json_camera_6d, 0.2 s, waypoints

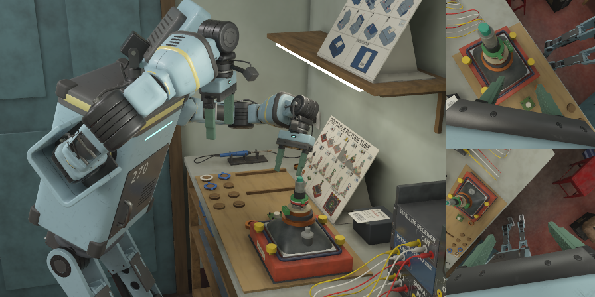R -7 -52 1312, 2 94 34, -34 33 -88, 110. L 207 69 1801, -26 96 -9, -84 -18 52, 66. Base. Camera 926, -2 -94 -34
{"right": {"position": [-0.007, -0.052, 1.312], "rotation": [0.940, 0.100, -0.328, -0.342, 0.330, -0.880], "gripper": 0.110}, "left": {"position": [0.207, 0.069, 1.801], "rotation": [-0.482, -0.216, -0.849, -0.835, -0.178, 0.520], "gripper": 0.066}, "base": [0.000, 0.000, 0.000]}

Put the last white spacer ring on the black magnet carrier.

{"right": {"position": [-0.007, -0.052, 1.312], "rotation": [0.939, 0.101, -0.328, -0.343, 0.328, -0.880], "gripper": 0.110}, "left": {"position": [0.171, 0.063, 1.893], "rotation": [-0.479, -0.206, -0.853, -0.839, -0.177, 0.514], "gripper": 0.067}, "base": [0.000, 0.000, 0.000]}
